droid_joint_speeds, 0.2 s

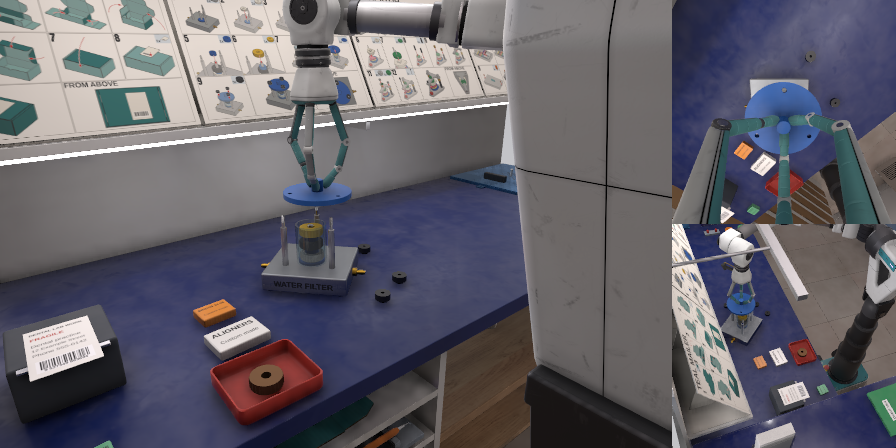R joints 88 38 -82 74 -94 96 23, 617 -190 190, 0 0 -100, -98 -21 0, 15, tips 0 -14 198, 11 7 199, -12 8 198. Torso joints 450. Base. Camera -56 272 408, 75 -56 -35, -60 -80 -2

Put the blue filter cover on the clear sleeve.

[-0.09, -0.05, -0.03, 0.01, -0.04, -0.10, 0.05, 1.00, 0.000, 0.000, 0.000, 0.000, 0.000, 0.000, 0.000, 0.000, 0.000, 0.000, 0.000, 0.000, 0.00]
